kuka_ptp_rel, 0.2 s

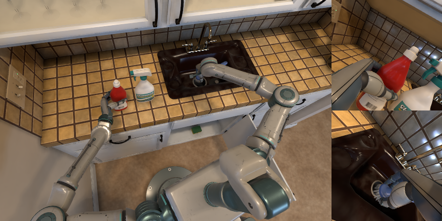R joints 113 65 59 100 -89 -83 78, 569 -359 967, -20 -15 -97, 94 -32 -15, 32, tips 14 32 126, 25 81 124, 3 76 124, -12 90 119, -28 91 104. L joints 109 69 55 117 -17 19 -3, 604 121 1061, 34 -87 -34, -93 -35 -2, 56, tips 15 -16 128, 21 -95 121, 3 -79 124, -17 -78 123, -30 -102 98. Torso joints 840. Camera 147 161 1863, 33 -24 -91, -46 -89 7

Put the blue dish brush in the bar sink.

R: PTP_REL {A1 -4.62, A2 -2.89, A3 -0.47, A4 -5.22, A5 -6.23, A6 9.22, A7 1.68}
R: GRIP(16.9)
L: PTP_REL {A1 -6.10, A2 -3.78, A3 5.35, A4 -8.40, A5 -4.19, A6 0.18, A7 5.59}
L: GRIP(41.1)
